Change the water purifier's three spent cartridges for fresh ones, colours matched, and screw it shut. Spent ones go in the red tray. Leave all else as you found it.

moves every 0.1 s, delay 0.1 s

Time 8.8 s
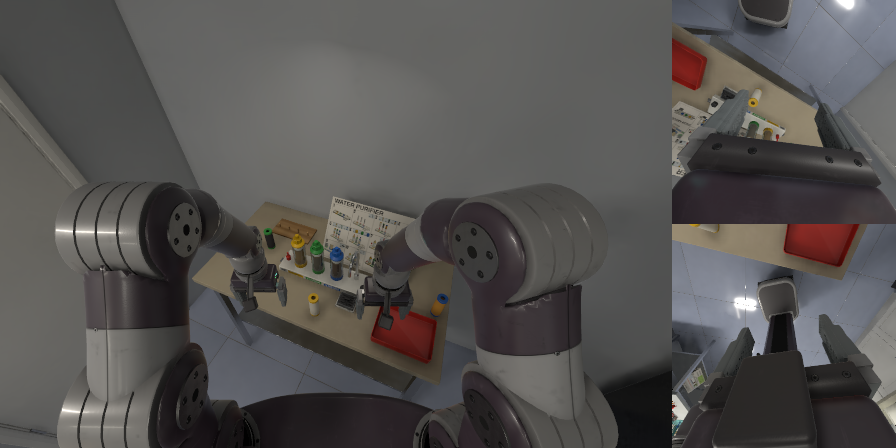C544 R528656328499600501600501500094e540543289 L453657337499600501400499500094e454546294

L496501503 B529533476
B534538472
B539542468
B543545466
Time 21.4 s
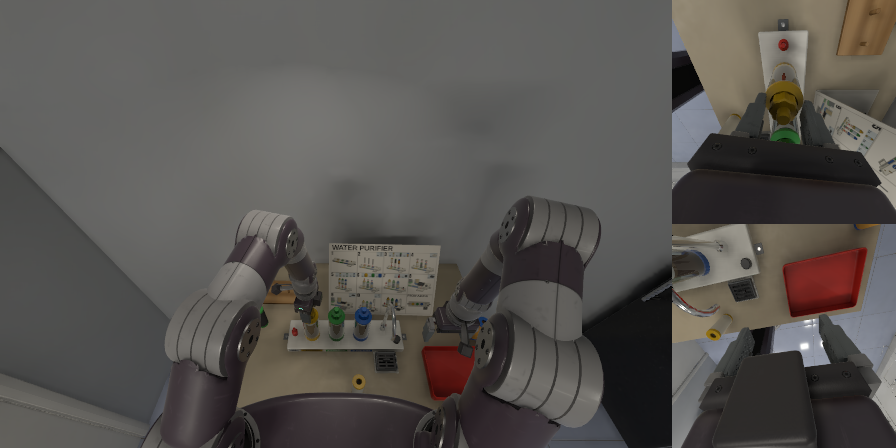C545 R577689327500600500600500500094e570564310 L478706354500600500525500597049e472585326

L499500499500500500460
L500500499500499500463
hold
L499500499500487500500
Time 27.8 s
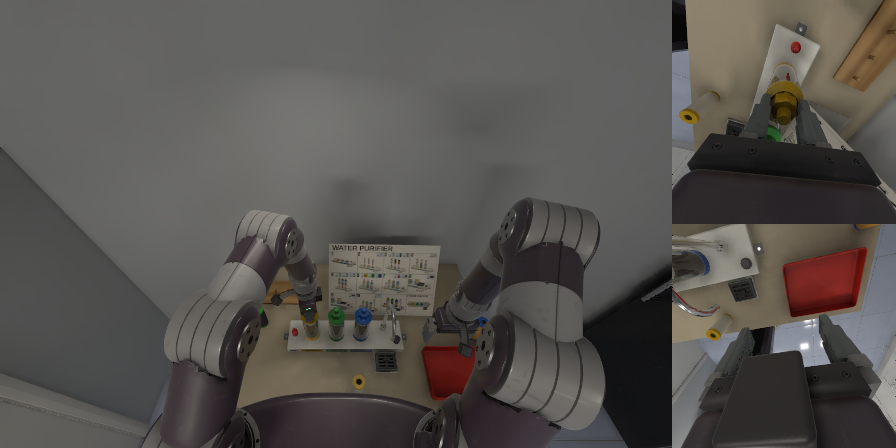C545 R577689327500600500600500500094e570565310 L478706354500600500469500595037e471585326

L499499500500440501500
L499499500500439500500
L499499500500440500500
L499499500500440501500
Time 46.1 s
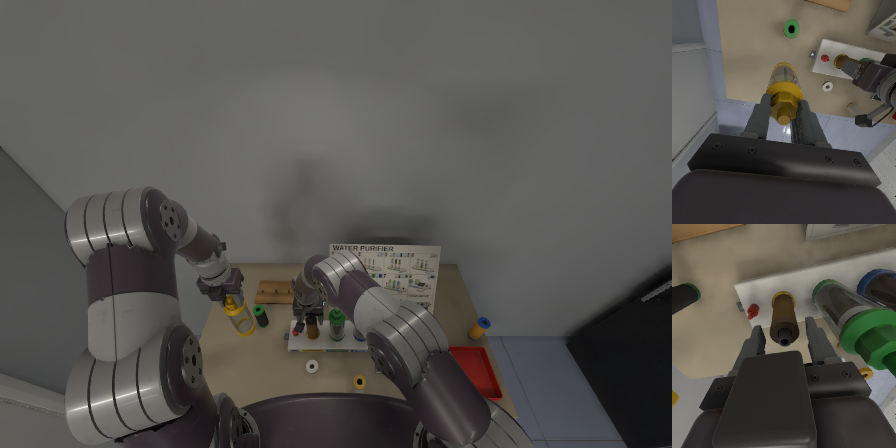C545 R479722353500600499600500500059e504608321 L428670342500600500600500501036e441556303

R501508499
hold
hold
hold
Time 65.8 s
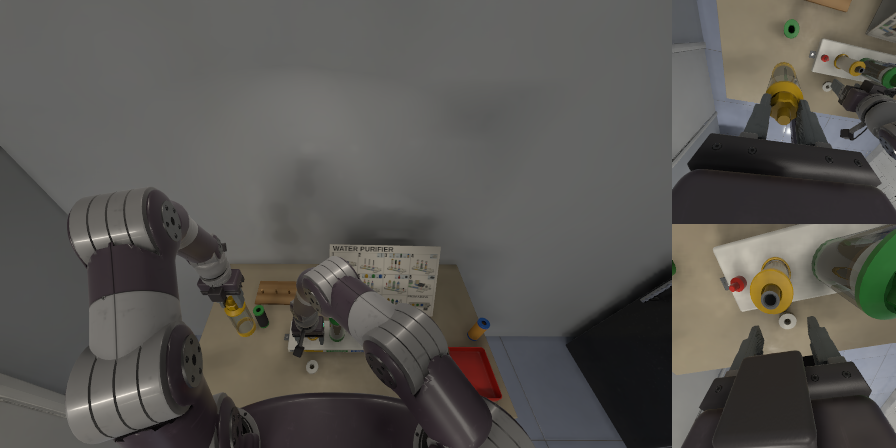C545 R479728336500600500600500499064e499608315 L428671342500600500600500501036e441557304

R501530477e489524495
R501521484500499501500e493517495
R501511490
R501504495
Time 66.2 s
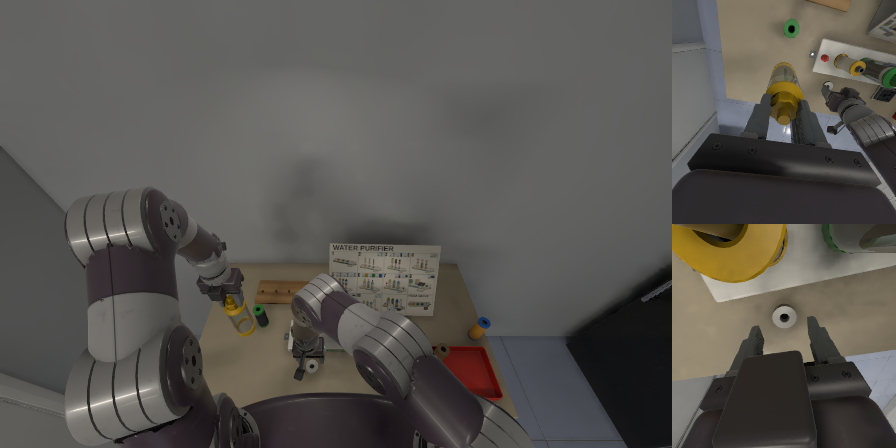C545 R480740327500600500600500500064e495617313 L428669342500600500600500501036e442556303

hold
hold
hold
R501506499
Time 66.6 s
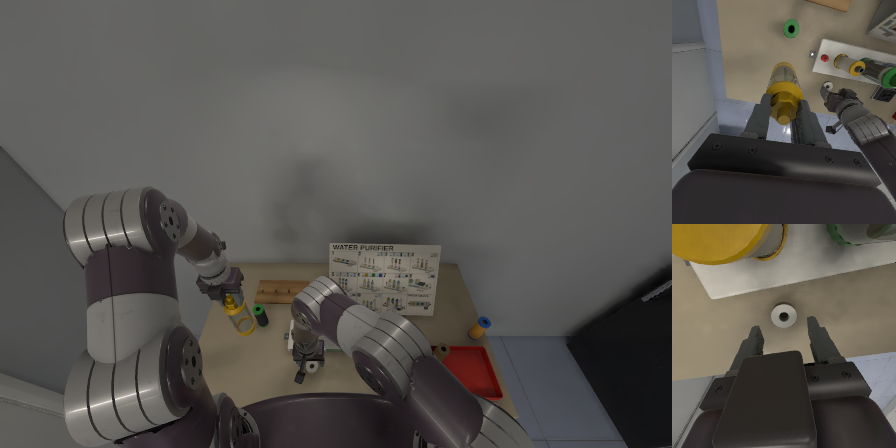C545 R480741326500600500600500500064e495617312 L428669342500600500600500501036e442556303

R501514499
R501520499
R501521500
R501517499
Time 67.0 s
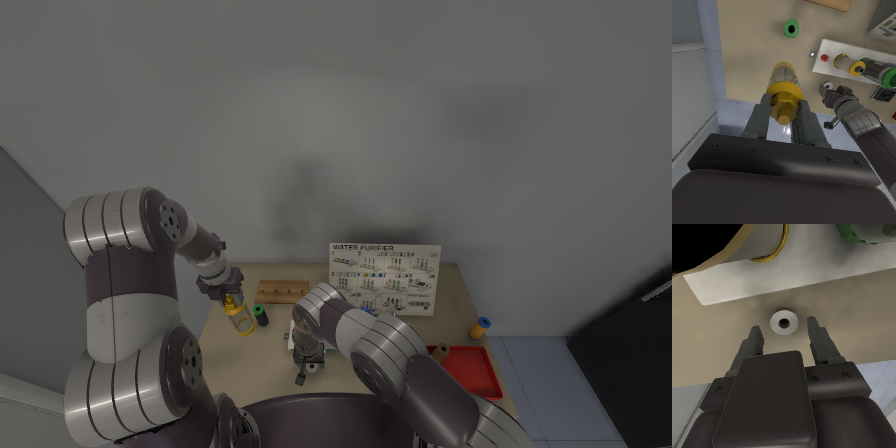C545 R480748326500600499600500500064e495623312 L428669342500600500600500501036e442556303

R501512499
R501506499
hold
hold
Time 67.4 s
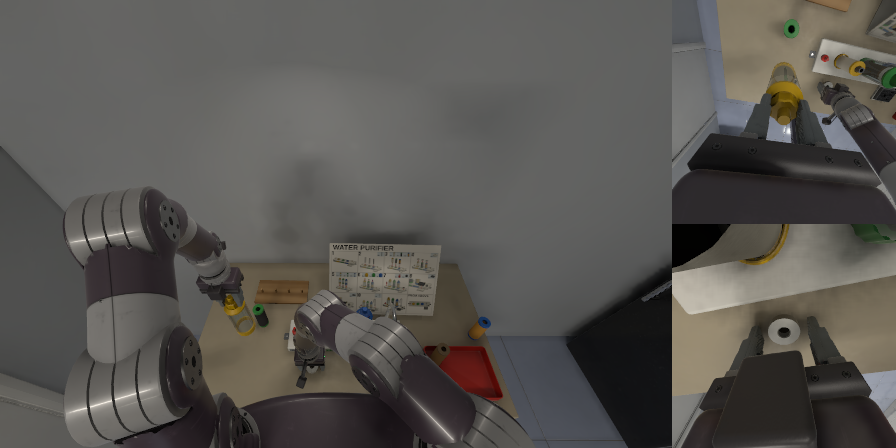C545 R480753326500600500600500500064e496629312 L428669342500600500600500501036e442556303

R501499499500500500460
R501499499500500500460
R501499500501500500460
R501499499501500500490
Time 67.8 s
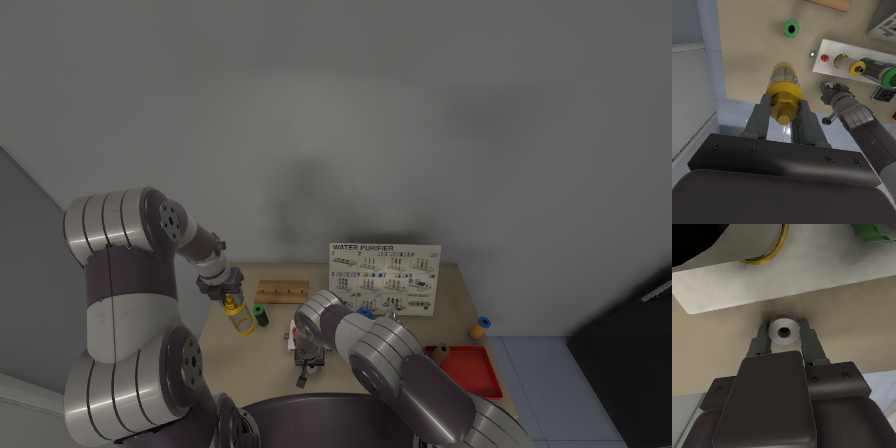C545 R480753326500600500600500500042e496629312 L428669342500600500600500501036e442556303

R501497499500500500490
R500489499500500500490
R500479500
R501469499
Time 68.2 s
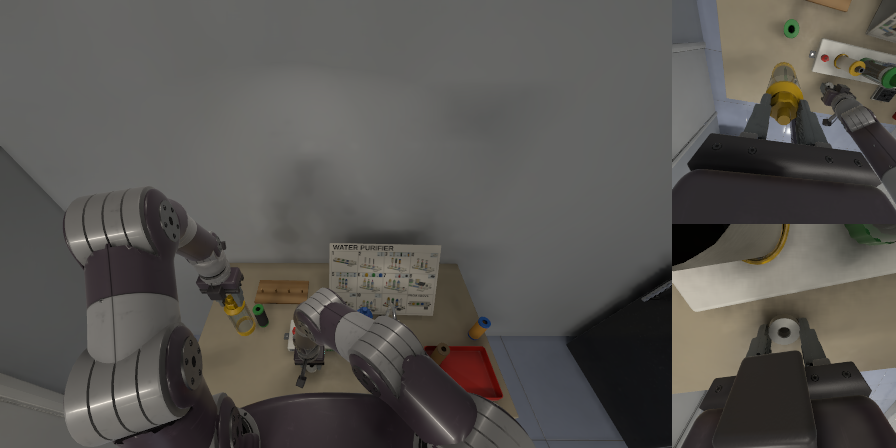C545 R480750326500600500600500500042e496627312 L428669342500600500600500501036e442556303

R501461499
R501457500
R501455502
R501455507
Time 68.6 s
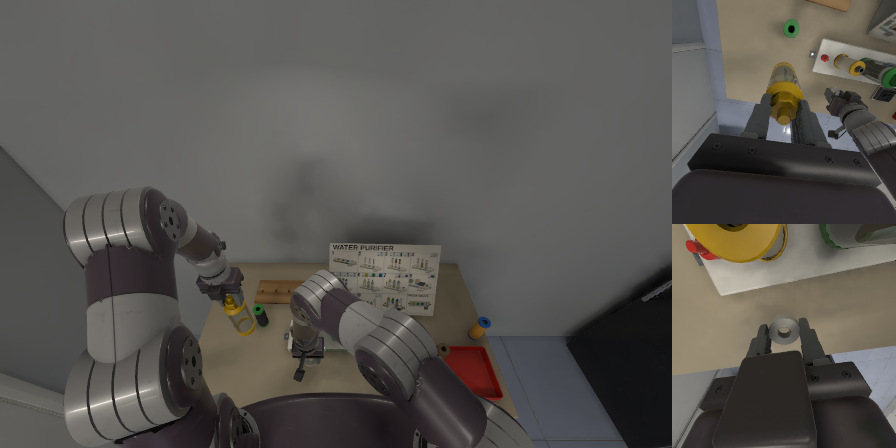C545 R480733327500600501600500500042e495612312 L428669342500600500600500501036e442556303

R501455513
R500456521
R500459527499501499500
R501463534
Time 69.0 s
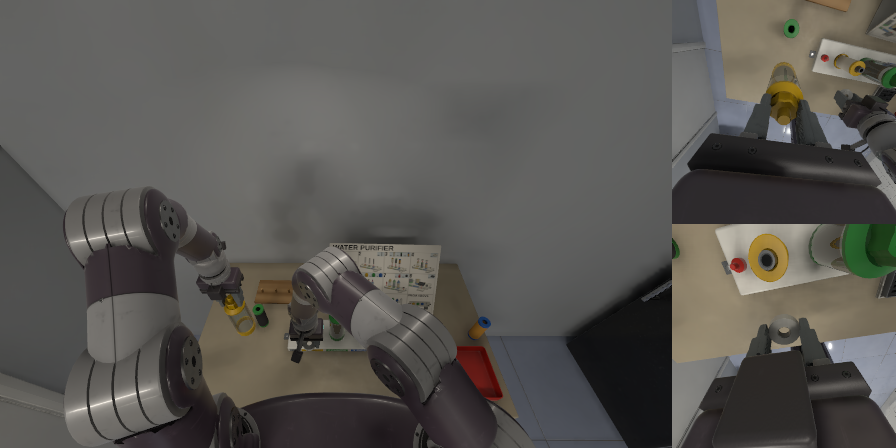C545 R479714334500600500600500500042e499595312 L428669342500600500600500501036e441556303

R501466538
R500469537
R500473532
R501481523501499500500
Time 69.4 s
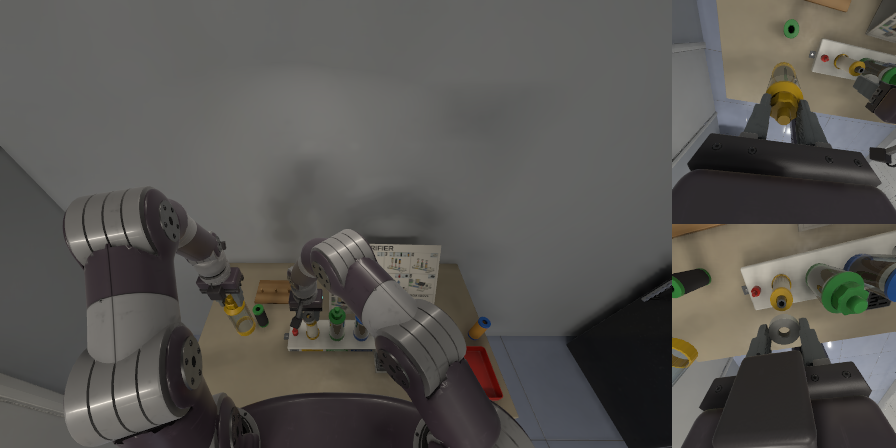C545 R479701349500600499600500499042e505588316 L428669342500600500600500501036e441556303

R501488515
R501494506
R501497501
hold
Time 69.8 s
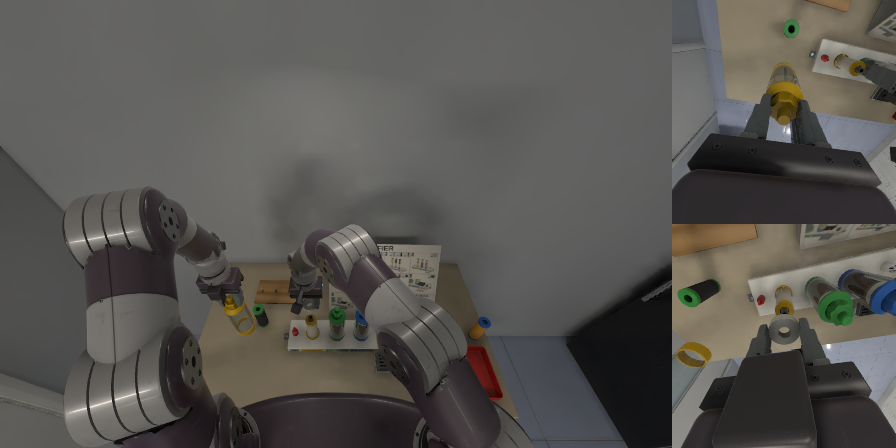C545 R479696355500600500600500500042e507587318 L428669342500600500600500501036e441556303

hold
R501509495
R501520492
R501528493
R501529496
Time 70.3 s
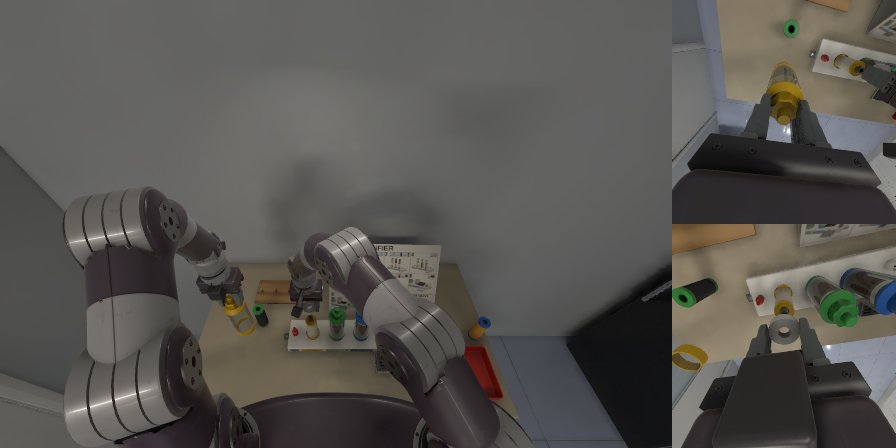C545 R479701353500600500600500500042e506590318 L428669342500600500600500501036e441556303

R501523497
R501515498
R501510498
R502508498
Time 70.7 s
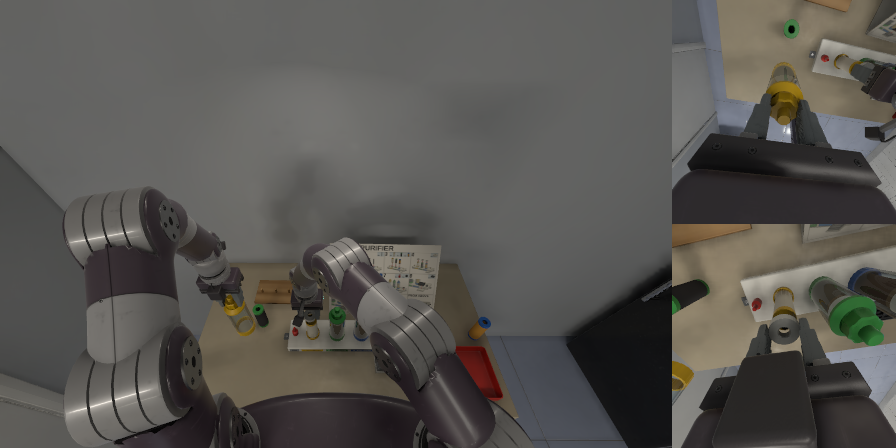C545 R479711352500600500600500500042e504598319 L428669342500600500600500501036e442556303

R501504499
hold
hold
hold
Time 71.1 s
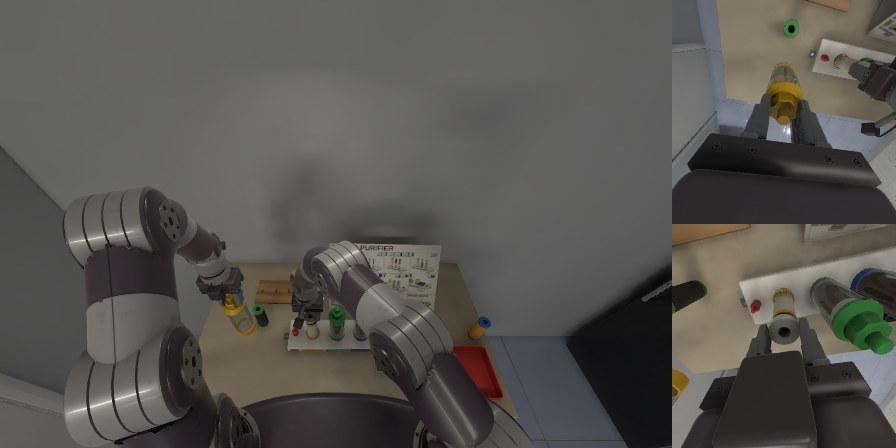C545 R479713352500600500600500500042e504600320 L428669342500600500600500501036e441556303

R501503499
R501506499
R501507499
R501505499
hold
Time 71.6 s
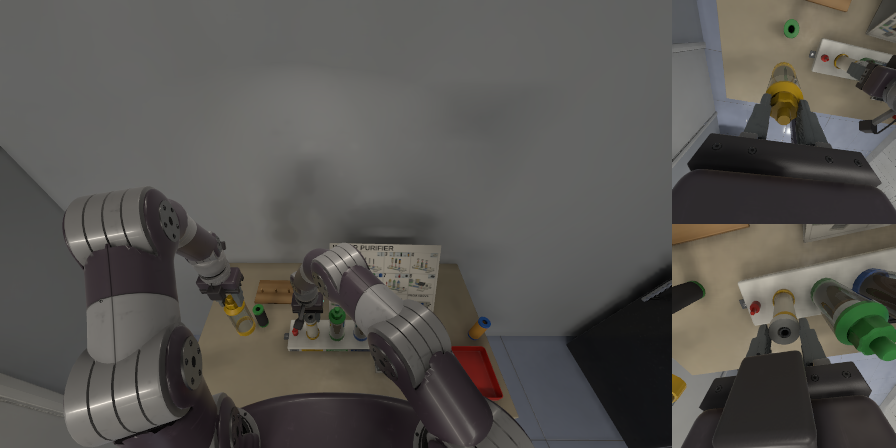C545 R479716353500600500600500500042e504603320 L428669342500600500600500501036e441556303

hold
hold
hold
R502500499500500500517
hold
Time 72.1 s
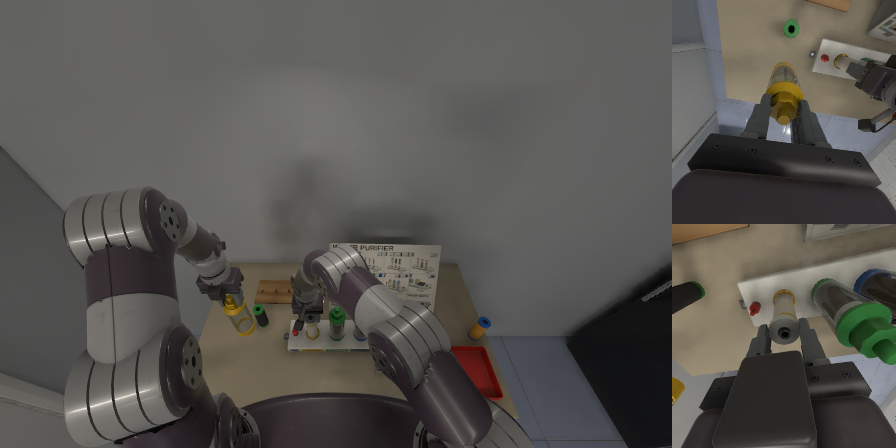C545 R479716353500600500600500500042e504603320 L428669342500600500600500501036e441556303

hold
hold
R500494499
R500484499
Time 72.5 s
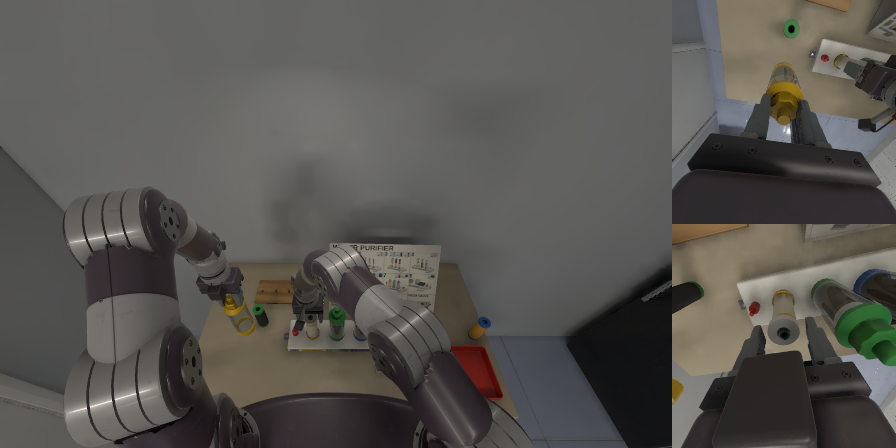C545 R479716352500600500600500500059e504603320 L428669342500600500600500501036e441556303

R502473497 L507499500500503500500
R505465496500499500500 L516499501500508500500
R512464491500497500500 L529499504500514500500
R520469485500496500500 L541498507500520500500
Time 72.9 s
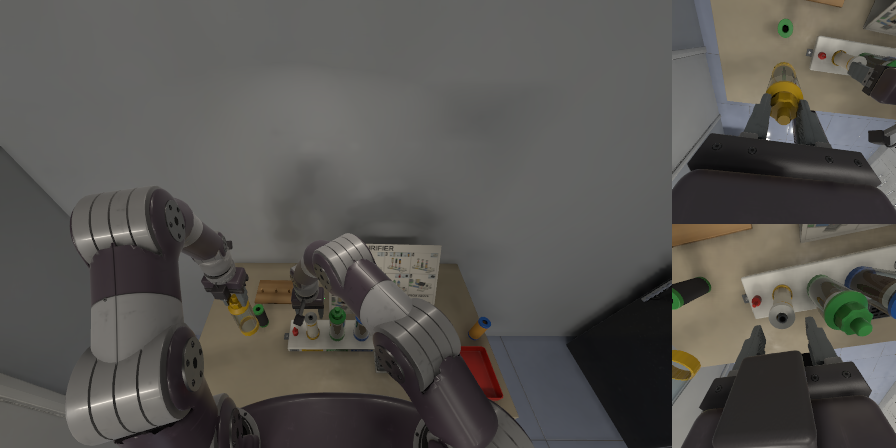C545 R480705351500600501600500501059e505594319 L433669343500600500600500493036e443556303

R528478478499494500500 L549499509500525500500
R534487473499492500500 L553499510500527499500
R538493469499491500500 L554499510500528499500
R541494467500491499500 L555500509501528499500
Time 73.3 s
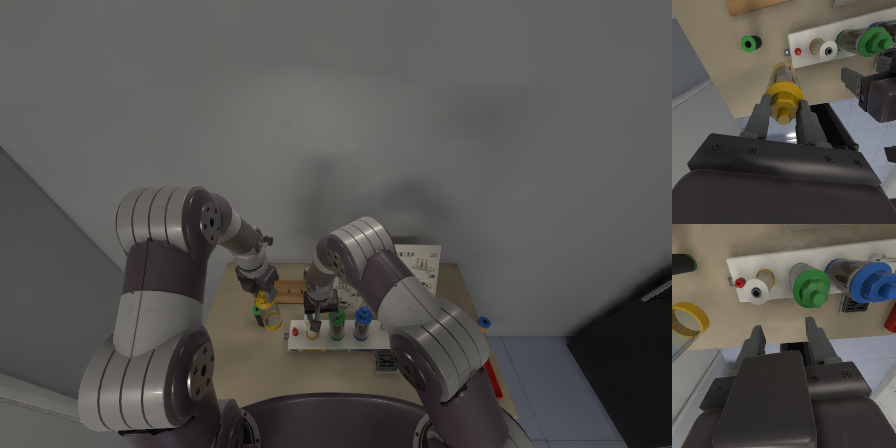C545 R492697342499600500599501511059e511580315 L453669348499600499590500457036e453556306

R542494465500492499500 L552500509501526499500
R543495464499492499500 L548499508500523499500
R543495465499493500500e520485497 L539499507500518498500
R544495467499495500500e523487498 L528500505500513498500
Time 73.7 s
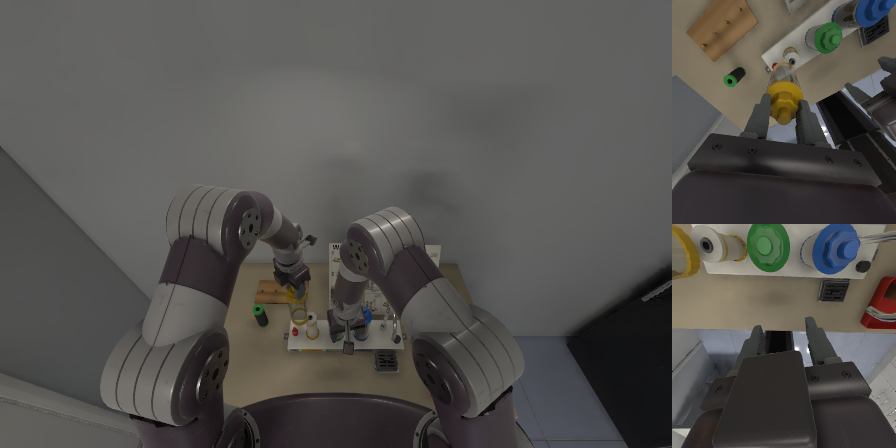C545 R510695328500600500597500523059e519572311 L473670352499600500569500428036e464559308

R546494471e528490497 L516500503500508499500
R549495477500501499500e534492500
R551494485500504500500e538493507 L501498499e500500500
R552494494499507500500 Le500499501
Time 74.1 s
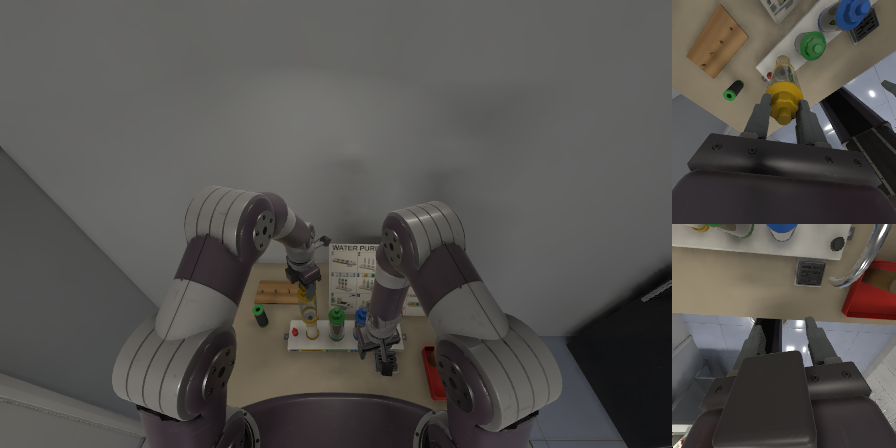C545 R530694318500600501597500525059e530568310 L479671354500600499562500422036e468561310

R553495503499510499500
R553495510500511499500
R552494513500510499500
R552494514500509499500
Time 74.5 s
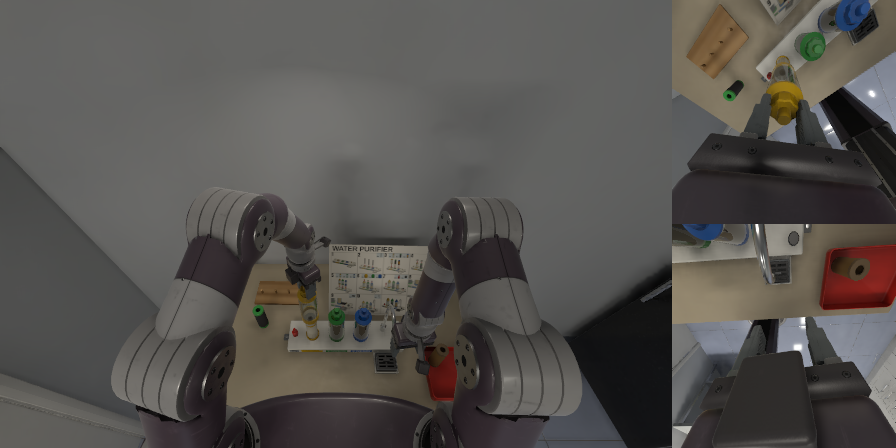C545 R552693320499600500599500511059e550566313 L479672354500600500562500422036e468561310

R550493515500508500500
R546493514500506500500
R538494511501504499500
R527497506
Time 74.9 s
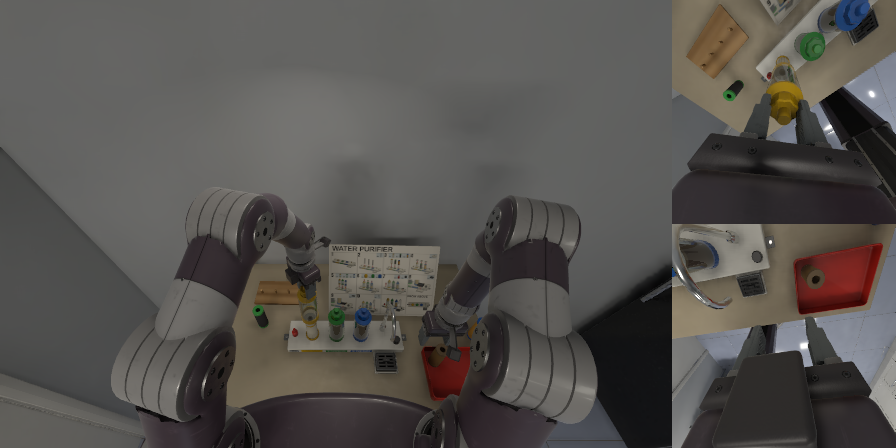C545 R573690326499600500600501501059e568565311 L479671354500600500562500422036e468561310

R515498504500501499500
R506499501
hold
hold
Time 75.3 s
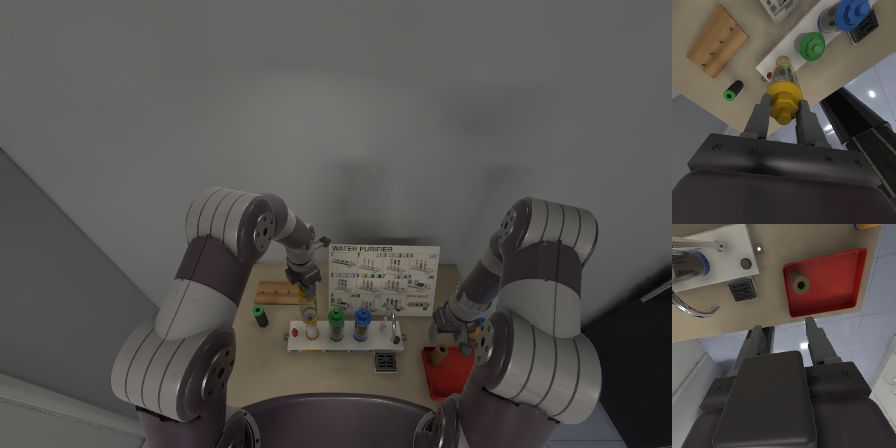C545 R578690328500600500600500500059e571566311 L479671354500600500562500422036e468561310

hold
hold
R499499499
R498499499 L498499499
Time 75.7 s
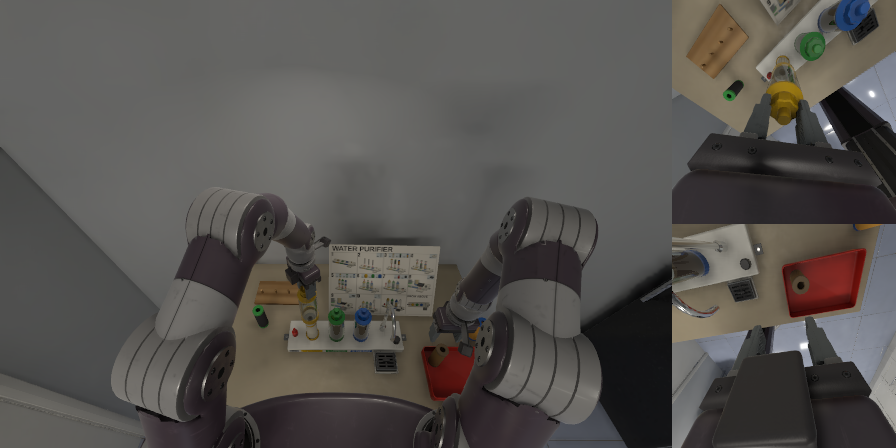C545 R578690328500600500600500500059e571566311 L479671354500600500562500422036e468561310

L497499499
hold
hold
hold
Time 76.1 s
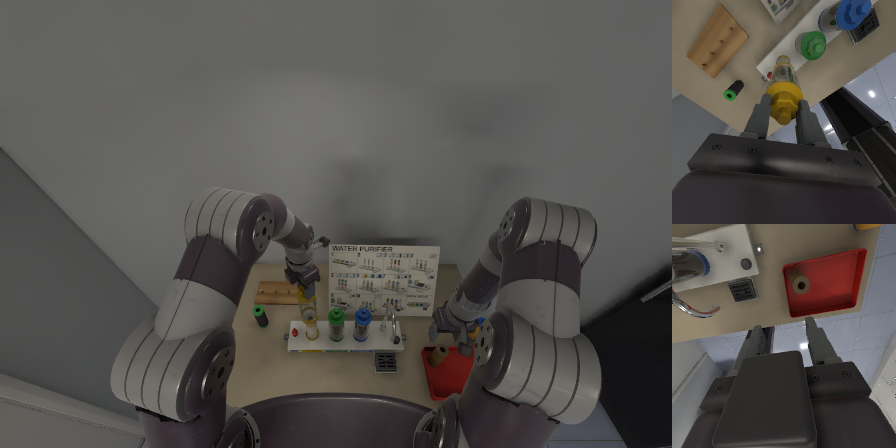C545 R577690328500600500600500500059e571566311 L478671354500600500562500422036e468561310

L500508498
L501517498501499500500
R499499499 L500526499
L499532499
